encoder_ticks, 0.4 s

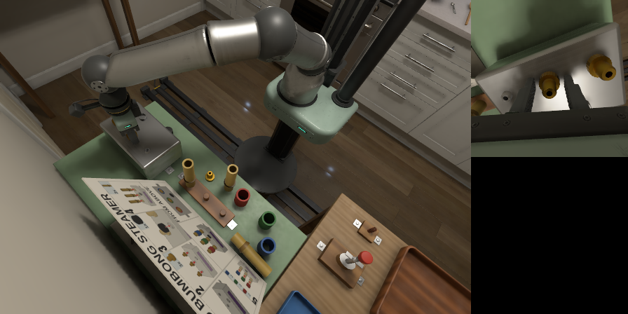R joints -5 52 -47 73 38 71 153, 630 -217 105, -1 0 -100, -27 -96 0, 42. Torso joints 510. Camera 759 230 713, -42 -26 -87, -68 73 11
1987,2644,1514,2876,2476,2851,3793,42,510

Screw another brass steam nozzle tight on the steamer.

2000,2635,1541,2874,2452,2842,3671,21,510
